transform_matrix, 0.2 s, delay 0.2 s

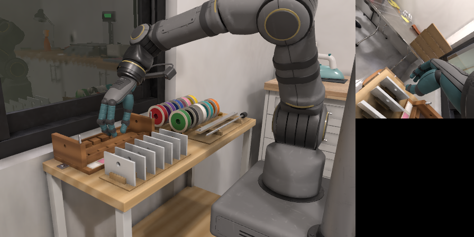R 373 258 107, 0 5 -100, -1 100 5, 17, tips 13 24 104, 18 54 105, 3 54 105. Base. Camera -76 667 322, 55 -78 -30, -81 -58 2
matrix: -1.000 -0.015 0.003 0.373 -0.014 0.999 0.048 0.258 -0.004 0.048 -0.999 0.107; gripper: 0.017; thumb: 0.013 0.024 0.104; index: 0.018 0.054 0.105; middle: 0.003 0.054 0.105
base: 0.000 0.000 0.000

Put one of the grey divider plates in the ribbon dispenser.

matrix: -1.000 -0.015 0.003 0.372 -0.015 0.999 0.048 0.258 -0.004 0.048 -0.999 0.068; thumb: 0.013 0.025 0.105; index: 0.018 0.054 0.106; middle: 0.004 0.054 0.105
